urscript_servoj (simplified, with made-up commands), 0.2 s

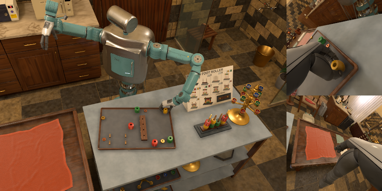R joints 123 58 -54 93 84 -115 31, 445 -363 1315, 0 0 -100, 100 0 0, 96, tips 15 -12 123, 21 106 124, 4 106 125. L joints 96 101 -119 107 124 -54 -92, 292 431 840, 0 0 -100, -24 97 0, 30, tips 15 -25 124, 24 -70 125, 6 -69 125. Torso joints 289. Base. Camera 1449 569 2281, -64 -18 -75, -35 94 7
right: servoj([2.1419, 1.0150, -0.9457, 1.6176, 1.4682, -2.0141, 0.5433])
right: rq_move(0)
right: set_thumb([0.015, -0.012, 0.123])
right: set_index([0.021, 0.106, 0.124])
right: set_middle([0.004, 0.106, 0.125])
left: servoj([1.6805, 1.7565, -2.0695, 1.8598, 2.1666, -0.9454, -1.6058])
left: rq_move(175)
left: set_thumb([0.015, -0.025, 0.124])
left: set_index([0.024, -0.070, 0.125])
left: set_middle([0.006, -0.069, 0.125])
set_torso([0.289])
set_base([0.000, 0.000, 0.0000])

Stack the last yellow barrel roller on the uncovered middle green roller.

left: rq_move(216)
left: set_thumb([0.017, -0.044, 0.119])
left: set_index([0.023, -0.061, 0.123])
left: set_middle([0.006, -0.060, 0.123])
